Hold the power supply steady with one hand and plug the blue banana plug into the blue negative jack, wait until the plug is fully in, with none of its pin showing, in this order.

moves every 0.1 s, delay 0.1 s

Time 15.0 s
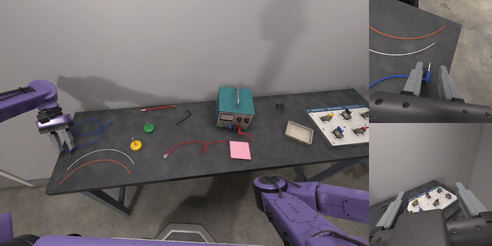C553 R651583299550507587587487452094e563630279 L385645323518579441404500471031e380565279

L501507498
L500507499
L500506500
L500506500
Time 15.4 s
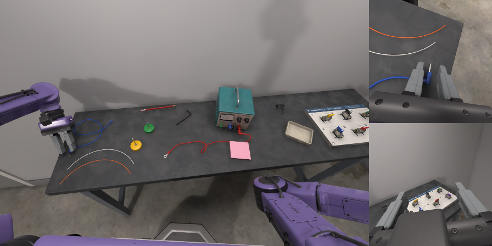C553 R651583299550507587587487452094e563630279 L385647322518579441404500471028e379567279

L500506500
L500506500
L500506500
L500506500
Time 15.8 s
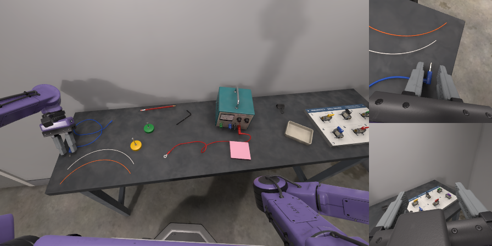C553 R651583299550507587587487452094e563630279 L385649322518579441404500472028e380568280

L500500500
hold
hold
hold
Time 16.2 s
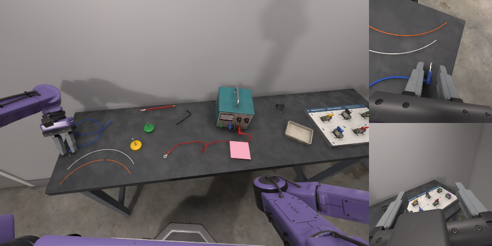C553 R651583299550507587587487452094e563630279 L385649322518579441404500472028e380568280

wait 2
L500499500
L500499500500500500495
hold
L500499500
